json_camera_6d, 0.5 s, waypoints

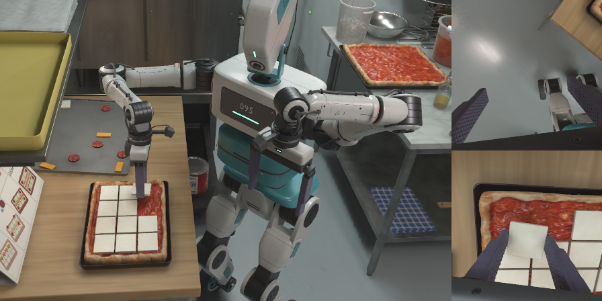R -259 113 1578, -7 85 52, 3 52 -85, 58. L 121 111 1237, -7 81 59, -77 -41 48, 128. Base. Camera 1114, 7 -81 -59
{"right": {"position": [-0.259, 0.113, 1.578], "rotation": [0.997, 0.042, 0.059, 0.028, 0.524, -0.851], "gripper": 0.058}, "left": {"position": [0.121, 0.111, 1.237], "rotation": [-0.629, 0.423, -0.653, -0.775, -0.412, 0.479], "gripper": 0.128}, "base": [0.000, 0.000, 0.000]}

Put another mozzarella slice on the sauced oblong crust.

{"right": {"position": [-0.236, 0.153, 1.550], "rotation": [0.990, -0.016, 0.143, 0.131, 0.511, -0.849], "gripper": 0.057}, "left": {"position": [0.121, 0.111, 1.237], "rotation": [-0.629, 0.423, -0.652, -0.775, -0.414, 0.478], "gripper": 0.128}, "base": [0.000, 0.000, 0.000]}
